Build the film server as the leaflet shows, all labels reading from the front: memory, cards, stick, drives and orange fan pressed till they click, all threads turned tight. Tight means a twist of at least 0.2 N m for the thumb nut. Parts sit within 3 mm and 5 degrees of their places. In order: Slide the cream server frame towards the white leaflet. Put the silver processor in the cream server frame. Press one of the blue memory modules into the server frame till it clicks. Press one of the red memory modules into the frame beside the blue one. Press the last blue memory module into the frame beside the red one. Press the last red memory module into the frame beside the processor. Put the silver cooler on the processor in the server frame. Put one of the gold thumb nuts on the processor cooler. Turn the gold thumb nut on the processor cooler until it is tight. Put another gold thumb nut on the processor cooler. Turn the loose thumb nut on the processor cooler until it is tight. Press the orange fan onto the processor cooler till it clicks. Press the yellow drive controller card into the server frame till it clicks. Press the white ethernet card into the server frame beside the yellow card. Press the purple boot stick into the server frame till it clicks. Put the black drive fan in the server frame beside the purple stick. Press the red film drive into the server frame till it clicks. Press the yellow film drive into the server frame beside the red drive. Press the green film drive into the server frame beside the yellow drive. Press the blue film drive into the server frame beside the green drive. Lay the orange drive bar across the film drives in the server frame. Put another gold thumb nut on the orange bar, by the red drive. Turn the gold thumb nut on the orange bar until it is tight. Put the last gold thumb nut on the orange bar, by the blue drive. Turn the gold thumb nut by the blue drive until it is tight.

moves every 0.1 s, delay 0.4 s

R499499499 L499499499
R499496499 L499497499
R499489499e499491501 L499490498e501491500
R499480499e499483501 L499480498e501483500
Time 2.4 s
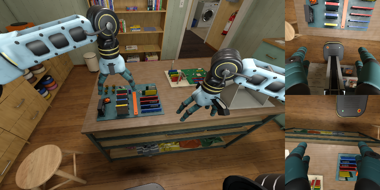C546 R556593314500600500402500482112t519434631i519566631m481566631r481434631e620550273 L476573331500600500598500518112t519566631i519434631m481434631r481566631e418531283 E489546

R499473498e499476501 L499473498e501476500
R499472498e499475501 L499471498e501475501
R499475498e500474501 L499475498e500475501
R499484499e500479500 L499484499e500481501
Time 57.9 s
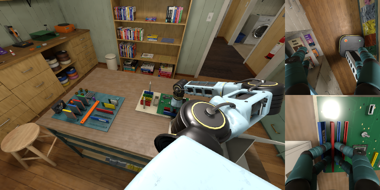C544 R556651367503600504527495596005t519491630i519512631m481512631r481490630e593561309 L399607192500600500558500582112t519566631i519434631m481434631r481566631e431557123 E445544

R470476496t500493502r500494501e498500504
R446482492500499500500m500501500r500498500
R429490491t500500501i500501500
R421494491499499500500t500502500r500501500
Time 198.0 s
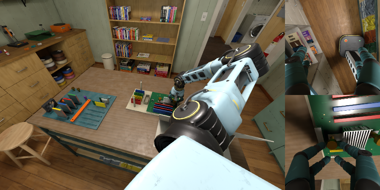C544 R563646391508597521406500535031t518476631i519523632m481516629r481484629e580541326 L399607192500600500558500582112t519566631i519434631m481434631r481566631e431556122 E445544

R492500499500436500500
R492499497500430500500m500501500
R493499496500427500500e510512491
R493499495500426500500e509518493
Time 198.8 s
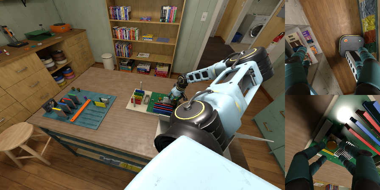C544 R559647390488598519416500445030t518477631i519523632m481523631r481478631e584546323 L399608192500600500558500582112t519566631i519434631m481434631r481566631e431556122 E445544

R500499490501425500500e492511511
R503499491501426500500e491511511
R505499492501426500500e490509512
R506500492500426500500e489507512
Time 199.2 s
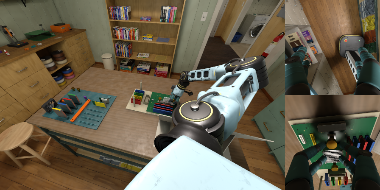C544 R557646387478597503486500401030t518477631i519523632m481523631r481478631e583550324 L399607192500600500558500582112t519566631i519434631m481434631r481566631e431556122 E445544

R508500493500426500500e489505511
R508500495500426500500e490503509
R509499497500427500500e493502507
R509499499500427499500e496501504
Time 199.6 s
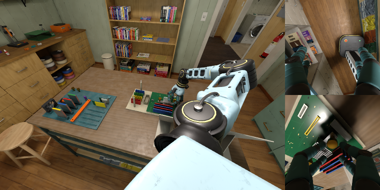C544 R558646384483598486566500425030t518477631i519523632m481523631r481478631e580554328 L399607192500600500558500582112t519566631i519434631m481434631r481566631e431556122 E445544

R509499501500427499500
R509499503500426499500
R508499505500426500500
R507499506500426500500
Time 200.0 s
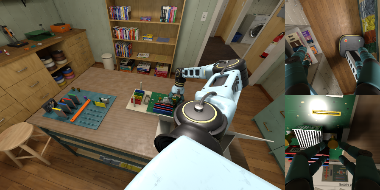C544 R561646382500598478600500501030t518477631i519523632m481523631r481478631e578554330 L399607192500600500558500582112t519566631i519434631m481434631r481566631e431556122 E445544

R505499507500427500500e509496492
R503499508500431500500t500506500i500494500m500495500r500504501e510497490
R501499505500451500500
R501499502500475499500t500506499i500494499m500495500r500504500
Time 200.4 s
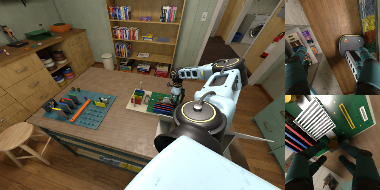C544 R565646384517598486565500576030t518477631i519523632m481523631r481478631e578553330 L399607192500600500558500582112t519566631i519434631m481434631r481566631e431556122 E445544

R500499500500493500500t500501500i500499499m500495500r500506500
R500500499500504500500t500501500i500497499m500498500r500502500
R499500496500525500500t500506498i500490497m500494498r500507497
R499500493500547500500t500511496i500483494m500487495r500513494
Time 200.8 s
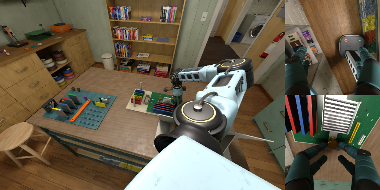C544 R566646387522597500499500600023t518482632i519520632m481519631r481481631e581553327 L399608192500600500558500582112t519566631i519434631m481434631r481566631e431556122 E445544

R497499491500564500500t500514494i500478491m500483492r500517492
R496499491500570500500m500487494
R494499492500572500500t501513495i500478491r500508497e495504506
R493499493500572500500m500493497e497504504
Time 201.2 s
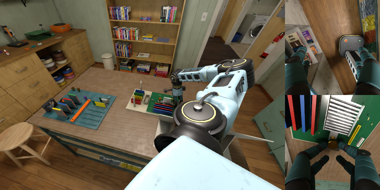C544 R566646386522597498511500599021t518483631i519519631m481514630r481486630e580553328 L399608192500600500558500582112t519566631i519434631m481434631r481566631e431556122 E445544

R492499495500572500500e500503501
R491499496500572500500e502501499
R491499498500572500500e504500497
R491499500500572500500e507498493
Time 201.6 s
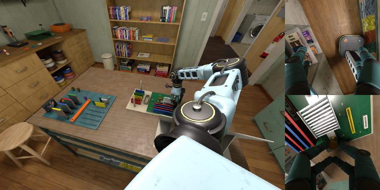C544 R564646383514597483579500561019t519484630i519519631m481506627r481494627e578554330 L399607192500600500558500582112t519566631i519434631m481434631r481566631e431557122 E445544

R492499502500572500500e509498491
R493499503500572501500
R494499504500573501500
R495499505500573501500
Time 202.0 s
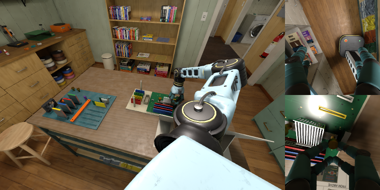C544 R561646382496598478598500482019t519484630i519519631m481507627r481495627e578554329 L399607192500600500558500582112t519566631i519434631m481434631r481566631e431556122 E445544

R496499506500573500500e512493487
R498499507500572500500
R500499507501572500500
R502499506501572500500
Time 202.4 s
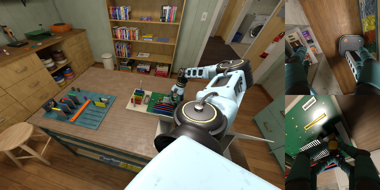C544 R558647384481597488552500415019t519484631i519519631m481507627r481495627e581552326 L399607192500600500558500582112t519566631i519434631m481434631r481566631e431556122 E445544

R503499506501572501500e501482496
R505498505501572501500t499514495i501479492e498484500
R506498504500572501500i501480492e495485503
R507499502500573500500i501480492e492486506
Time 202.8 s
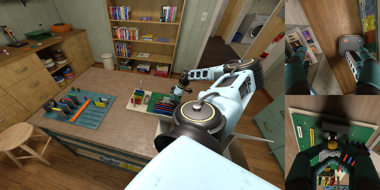C544 R558647388479598506472500404019t519483631i519518631m481507627r481495627e584549323 L399607192500600500558500582112t519566631i519434631m481434631r481566631e431556122 E445544

R507499501501573500500i501480492e491490508
R507499499501569500500t500511496i501484494m500494497r500505497
R505499499501552500500t500504499i500495498m500498499r500502499
R503499499501532500500t500499500i500501500m500501500r500499500
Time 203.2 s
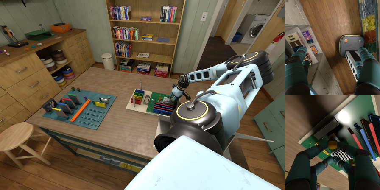C544 R560647390491598520410500457019t518483631i519518631m481507627r481495627e583544323 L399607192500600500558500582112t519566631i519434631m481434631r481566631e431556122 E445544

Rt500497500i500503500m500503500r500497500
R500499499t500495500i500505500m500505500r500495500
Rt501495500i500505500m500510502r500489502
Ri500502500m500511503r500488503
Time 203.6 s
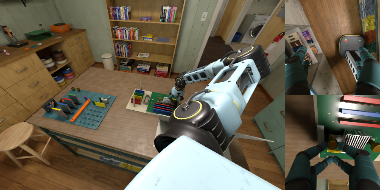C544 R563647391506597521404500528021t518482631i519518631m481507627r481494627e580542326 L399607192500600500558500582112t519566631i519434631m481434631r481566631e431556122 E445544

Rt501500500m500509503r500489503
Rt500501500m500506502r500493502
R499499499500487500500m500504501r500496501
R496499500500465500500
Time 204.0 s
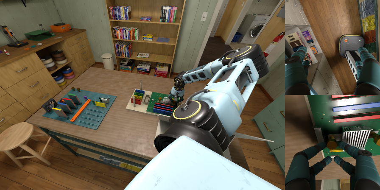C544 R563647391508597521406500535031t518476631i519523631m481514628r481487628e580542326 L399607192500600500558500582112t519566631i519434631m481434631r481566631e431556122 E445544

R493499500500444500500r500498501
R492499499500432500500e509507492
R492499497500428500500e511512490
R492499495500426500500
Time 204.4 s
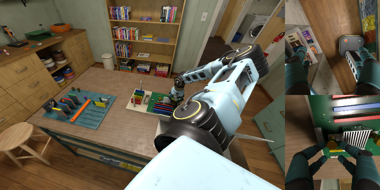C544 R563646390507597522404500528031t519476631i519523631m481522631r481478631e581542326 L399607192500600500558500582112t519566631i519434631m481434631r481566631e431556122 E445544

R493500493500426500500
R493499492501426500500
R495499491501426501500
R497499491500425501500e496515506
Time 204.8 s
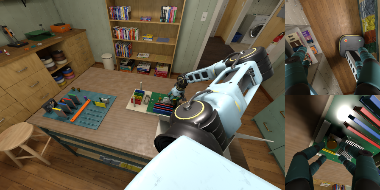C544 R560647390490598520411500455031t519477631i519523631m481522631r481477631e584545323 L399608192500600500558500582112t519566631i519434631m481434631r481566631e431557122 E445544

R499499490500425500500e494516509
R501499491500426500500
R504499491500426500500
R506500492500426500500
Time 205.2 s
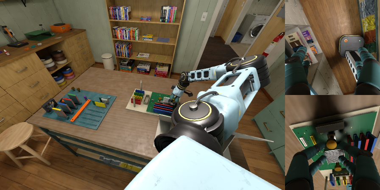C544 R557646387478597506475500403031t519477631i519523631m481522631r481477631e584550324 L399608192500600500558500582112t519566631i519434631m481434631r481566631e431556122 E445544

R507500493500426500500
R508500494500426500500
R509499496500427500500
R509499498500427500500e496502505
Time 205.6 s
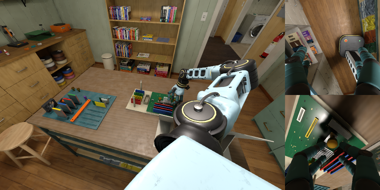C544 R558646384482597487558500418031t519477631i519523631m481523631r481477631e580553327 L399607192500600500558500582112t519566631i519434631m481434631r481566631e431556122 E445544

R510499500500427500500e499501502
R509499502500426500500e501500500
R508499504500426500500e503498497
R507499506500426500500e505498496
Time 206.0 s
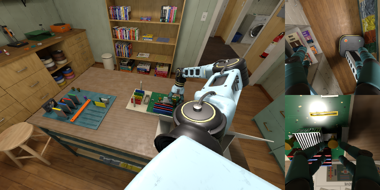C544 R561646382498597478599500490031t519477631i519523631m481523631r481477631e578554330 L399607192500600500558500582112t519566631i519434631m481434631r481566631e431556122 E445544

R505499507500427500500e508498493
R504499508500427500500
R502499506500440500500t500505500i500495500m500496500r500506500
R501499503500463500500
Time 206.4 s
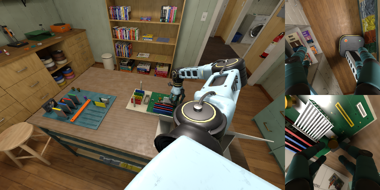C544 R564646383515597484573500569031t519477631i519523631m481523631r481477631e578554330 L399608192500600500558500582112t519566631i519434631m481434631r481566631e431556122 E445544

R500499501500485500500t500505500i500495500m500495500r500506500
R500500500500498500500t500505500i500499500m500496500r500506500
R500500497500514500500t500502500m500496501
R500500494501537500500t500503499i500494498m500497499r500505498
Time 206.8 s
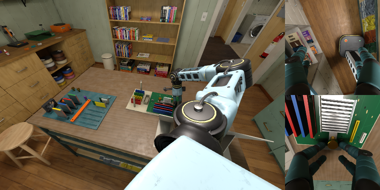C544 R566646386522597499504500600026t519479631i519521631m481521631r481479631e581553327 L399608192500600500558500582112t519566631i519434631m481434631r481566631e431556122 E445544

R499500492500556500500t500508497i500485495m500490496r500510495
R497500492500567500500t500512495i500478491m500484492r500516492
R495499492500571500500t500512495i500478491m500485493r500514493e493505507
R493499492500572500500t500513495i500478491r500510495e496505505
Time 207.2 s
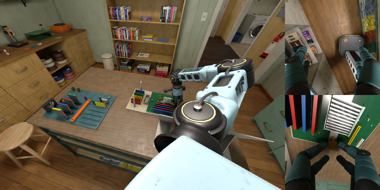C544 R566646386522597499505500600022t519482632i519521632m481516631r481486631e580553328 L399608192500600500558500582112t519566631i519434631m481434631r481566631e431556123 E445544

R492499494500573500500r500509496e498504503
R492499495500572500500e500502501
R491499497500572500500e502500499
R491499498500572500500e505499496
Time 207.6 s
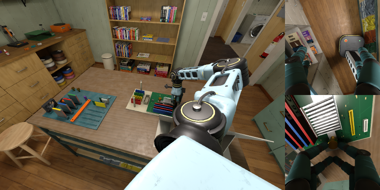C544 R564646383515598484572500569019t519484631i519519631m481507627r481495627e578554330 L399607192500600500558500582112t519566631i519434631m481434631r481566631e431557122 E445544

R491499500500572500500e508498493
R492499502500573500500e510498490
R493499503500573501500e511496489
R494499504500572501500e512495488
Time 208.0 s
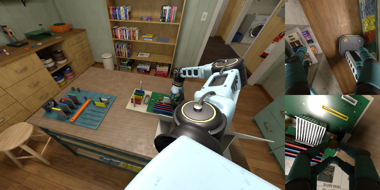C544 R561646382499598478600500493019t519484630i519519631m481507627r481495627e578554330 L399607192500600500558500582112t519566631i519434631m481434631r481566631e431556122 E445544

R495499505500572501500e512494487
R497499506500572500500
R499499507500573500500
R500499507500573500500
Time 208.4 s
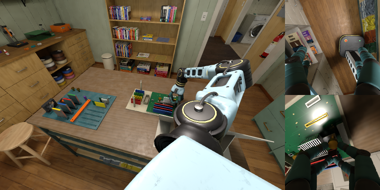C544 R558646384483598487561500421019t519484631i519518631m481507627r481495627e581553326 L399607192500600500558500582112t519566631i519434631m481434631r481566631e431556122 E445544

R502499506501572501500
R503499506501572501500e499484499
R505499505501572501500e497485501
R506499504501572501500e494486504
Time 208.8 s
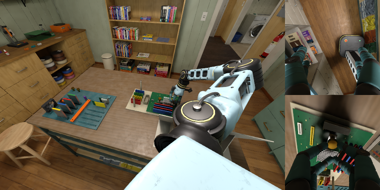C544 R557646387479598504482500402019t519483631i519518631m481507627r481495627e584549323 L399607192500600500558500582112t519566631i519434631m481434631r481566631e431556122 E445544

R507499502501572500500e492487506
R507500500501572500500e491492508
R506500499501562500500t500507497i500490496m500496498r500504498
R504499499501542500500t500501500i500501500m500499500r500499500
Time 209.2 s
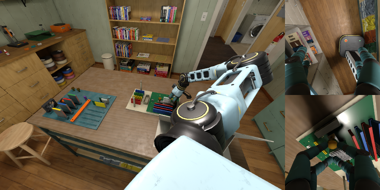C544 R560647390489598519415500448019t518483631i519517631m481507627r481495627e583544323 L399608192500600500558500582112t519566631i519434631m481434631r481566631e431556122 E445544

R502499499501523500500t500498500i500502500m500502500r500498500
Rt500496500i500504500m500504500r500496500
Rt500495500i500505500m500509502r500490502
Rt500495500i500503500m500511503r500488503
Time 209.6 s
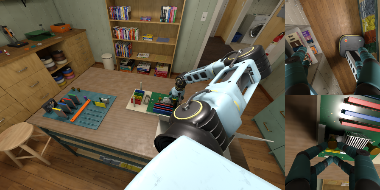C544 R563647391506597522403500523020t518482631i519518631m481507627r481495627e581542326 L399608192500600500558500582112t519566631i519434631m481434631r481566631e431556122 E445544

Rt500499500m500510503r500488503
Rm500507502r500492502
R500499499500496500500t500501500i500499500m500503501r500496501
R498499499498479501500t500501500m500502501r500498501
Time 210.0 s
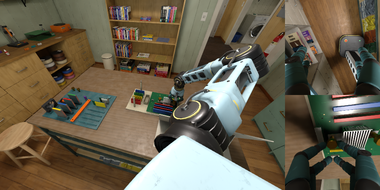C544 R563646391508597522407500536029t518477631i519522631m481513628r481488628e580542326 L399608192500600500558500582112t519566631i519434631m481434631r481566631e431556122 E445544

R495500499497458501500t500501500
R493499499497443500500m500501500
R493499499497436500500e506508495
R492498498497434499500e506510495
